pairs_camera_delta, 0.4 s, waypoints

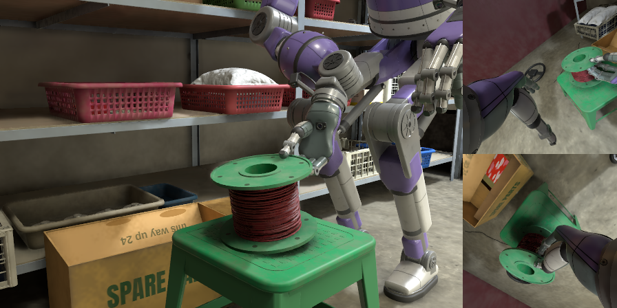R 92 5 712, -63 32 -71, 15 95 29, 0, tips 15 41 124, 22 55 125, 3 55 125, -12 56 122. L 297 -72 594, 0 98 18, 78 -11 61, 96, tips 15 12 123, 21 -106 124, 4 -106 125, -13 -107 122. Camera 519, 0 -98 -18

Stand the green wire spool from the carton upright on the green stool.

R: position x=+10 y=+16 z=+14 rotation rx=-4.7 ry=-0.7 rz=+4.3 grip=+1 thumb thumb_x=+3 thumb_y=+31 thumb_z=-16 index index_x=-3 index_y=-19 index_z=-9 middle middle_x=+2 middle_y=-10 middle_z=-5 ring ring_x=+0 ring_y=-3 ring_z=-1 | L: position x=+0 y=-1 z=+0 rotation rx=-0.1 ry=+0.0 rz=+0.2
